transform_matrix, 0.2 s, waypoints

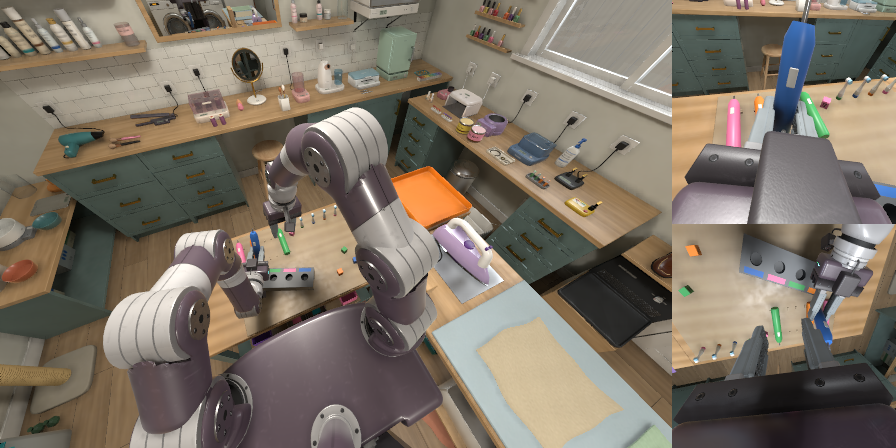R 436 -47 287, 5 17 -98, -9 98 17, 44. L 496 63 135, 93 -26 -26, -29 -95 -10, 26. Base. Camera 9 -31 864, 53 -25 -81, -42 -91 0
right matrix: -0.995 -0.092 0.048 0.436 -0.083 0.981 0.174 -0.047 -0.063 0.169 -0.984 0.287; gripper: 0.044
left matrix: 0.221 -0.294 0.930 0.496 -0.166 -0.951 -0.261 0.063 0.961 -0.096 -0.259 0.135; gripper: 0.026
base: 0.000 0.000 0.000

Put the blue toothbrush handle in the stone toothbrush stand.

right matrix: -0.992 -0.112 0.060 0.458 -0.096 0.968 0.232 0.008 -0.084 0.224 -0.971 0.286
left matrix: -0.036 -0.258 0.965 0.486 -0.235 -0.937 -0.259 0.073 0.971 -0.236 -0.027 0.148; gripper: 0.000
